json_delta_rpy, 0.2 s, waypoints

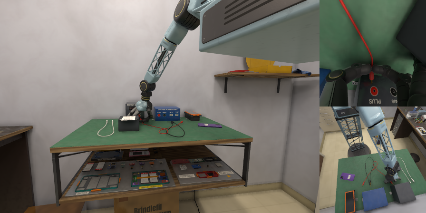R 929 149 829, 31 8 -95, -2 100 8, 0, tips 0 -15 157, 30 114 166, 0 7 159, -30 107 170. Camera -81 423 1076, 92 -38 -12, -38 -92 1

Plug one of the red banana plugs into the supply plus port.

{"arm": {"position": {"x": -6.6, "y": 1.9, "z": 12.7}, "rotation": {"roll": -0.4, "pitch": 0.6, "yaw": -4.0}, "thumb": {"thumb_x": 0.0, "thumb_y": 16.0, "thumb_z": -9.0}, "index": {"index_x": 0.0, "index_y": -8.0, "index_z": 5.0}, "middle": {"middle_x": 0.0, "middle_y": -23.0, "middle_z": -16.0}, "ring": {"ring_x": 0.0, "ring_y": -7.0, "ring_z": 4.0}}}
